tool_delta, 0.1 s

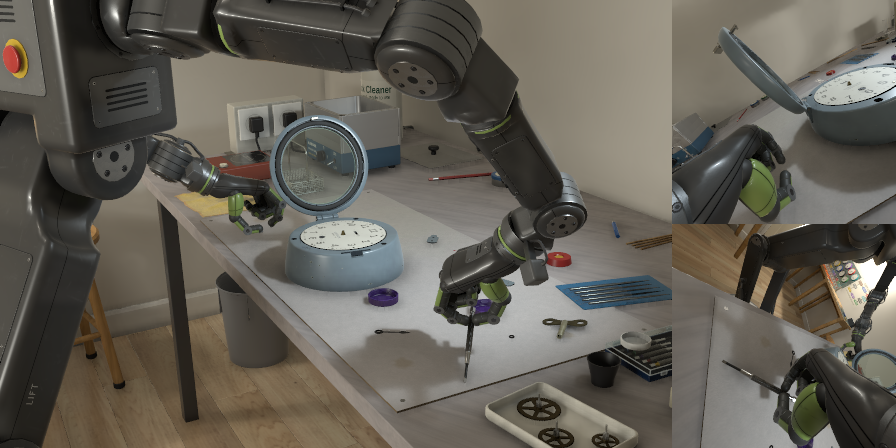R 162 517 1042, 7 96 28, -97 0 25, 0, tips 17 36 106, 19 53 108, 6 45 63, -11 43 56, -22 42 51. L -151 529 1493, 36 93 -8, -88 31 -37, 3, tips 17 -34 107, 18 -60 107, 6 -43 74, -10 -40 66, -21 -39 59. Base. Camera 554, -1 33 94, 100 4 0

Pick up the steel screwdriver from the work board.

R500500500500499500500t501504499i501495496m500500500r500500500l500500500 L500500500500500500501t500500500i500500500m500500499r500500500l500500500
